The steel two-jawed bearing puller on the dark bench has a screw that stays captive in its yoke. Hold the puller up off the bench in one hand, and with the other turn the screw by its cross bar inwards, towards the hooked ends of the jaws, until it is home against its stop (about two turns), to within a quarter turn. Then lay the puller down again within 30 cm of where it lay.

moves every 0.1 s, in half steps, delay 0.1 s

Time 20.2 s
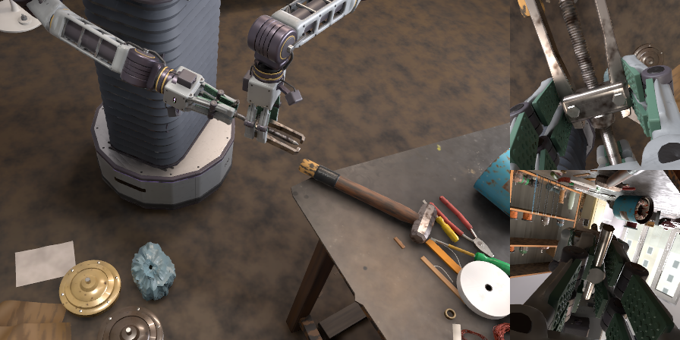C551 R504697452591514462540487591012e374687540 L523699445502600498462499408060e578647530

R497496505590514465500
R497496505592514464500
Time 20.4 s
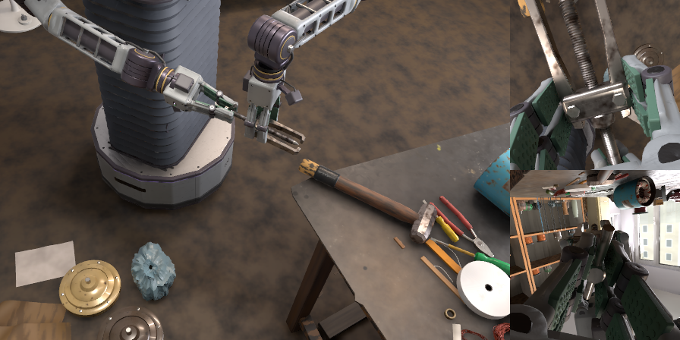C551 R504697452592514462540453579012e374685539 L524699445502600498462499407060e578647530

R497494503594514464500
R497494503598516463500
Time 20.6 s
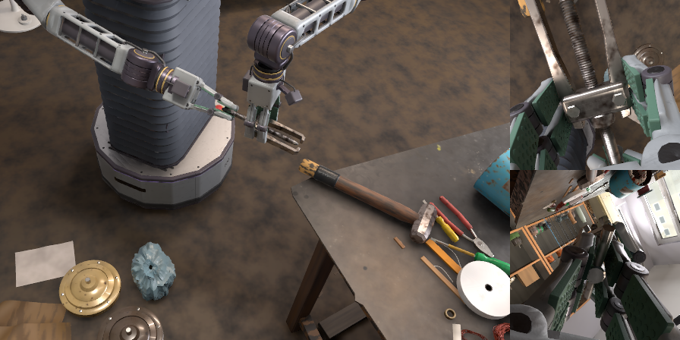C551 R504697452591514462535425556012e373682538 L523699445503600498462500408060e578647530

R497496503600516462500
R497496505599516460500
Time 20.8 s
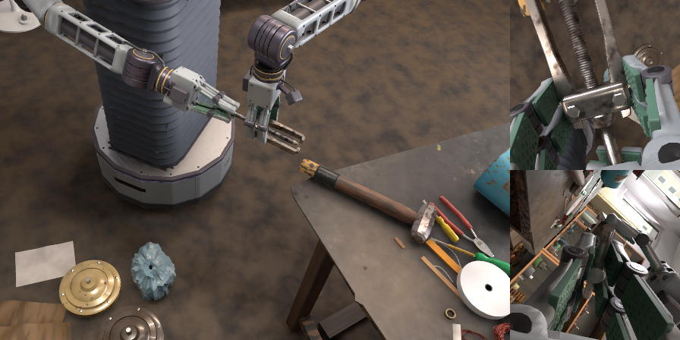C551 R504697452591514462524406523012e372679537 L523699445502600499462499407060e578647530

R497496505601516460500
R497494503601514460500
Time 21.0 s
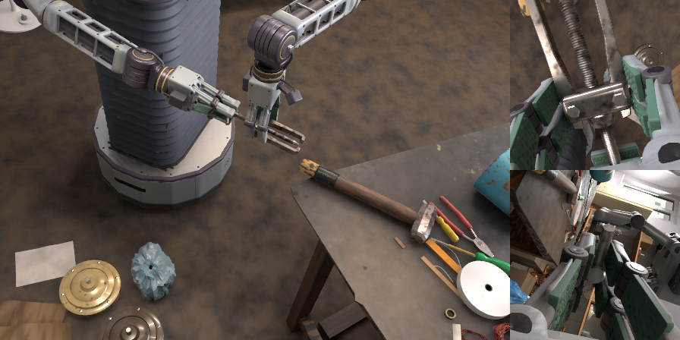C551 R504697452591514462509401485012e372676536 L523699445503600498462499408060e578647530

R497494503601514460500
R497494503601516460500
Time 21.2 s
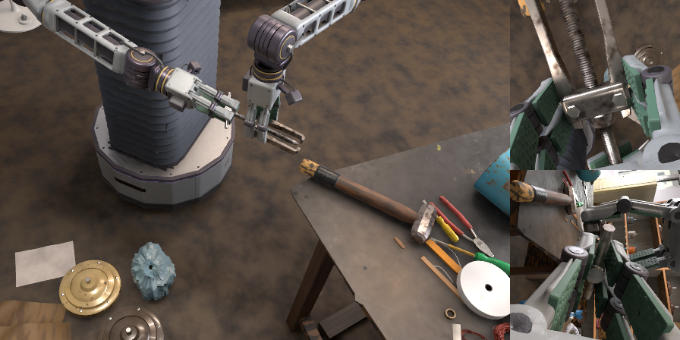C551 R504697452591514462493414450012e372674535 L523699445503600498462499407060e578647530

R497494505601516460500
R497494503599516460500
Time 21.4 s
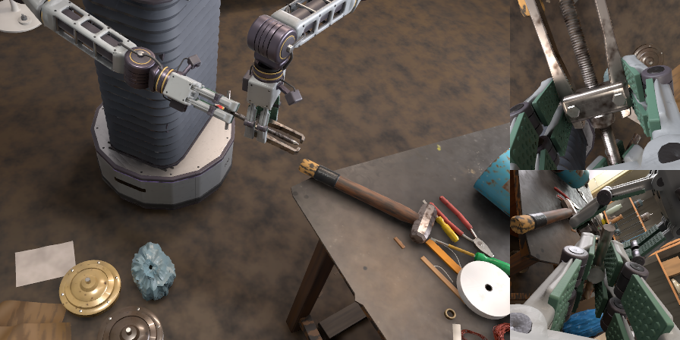C551 R504697452591514462477441423012e372671535 L523699445502600498462499407060e578647530

R497494503599514460500
R497494503601514460500
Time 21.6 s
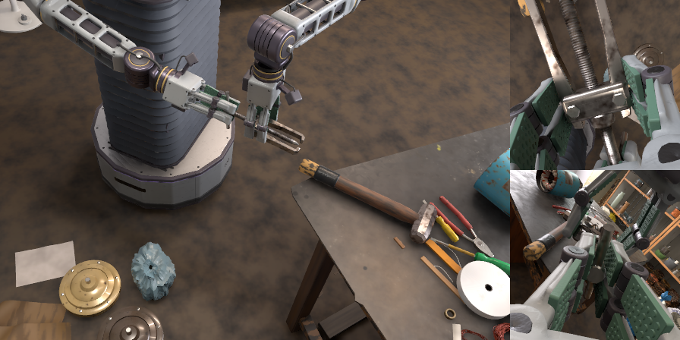C551 R504697452591515462465477409012e372669534 L523699445502600498462499408060e578647530

R497494503601516460500
R497494503601516460500
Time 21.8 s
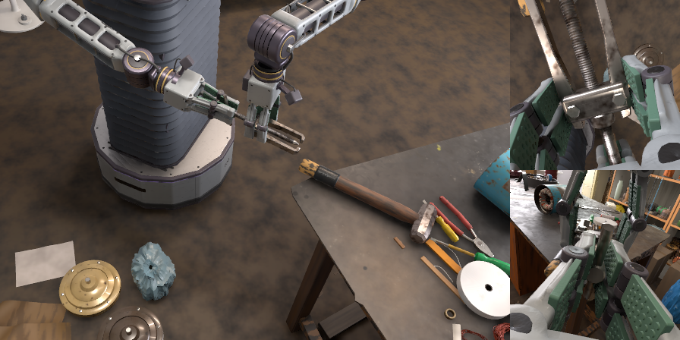C551 R504697452591515462460518410012e372667533 L523699445502600498462499407060e578647530

R497494503599516460500
R497496503593514462500
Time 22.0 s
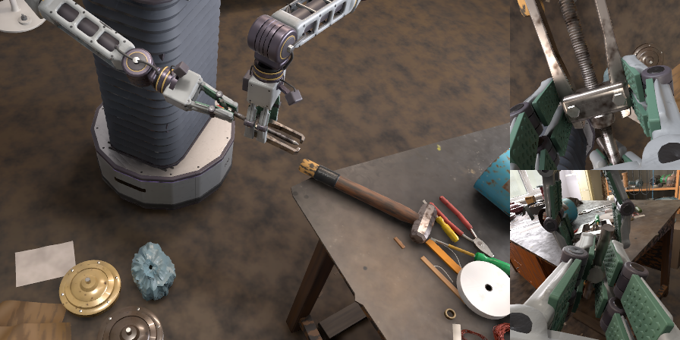C551 R504697452591515462461555427012e372664533 L523699445502600499462499407060e578647530

R495496503582512467500
R495494503569510472500
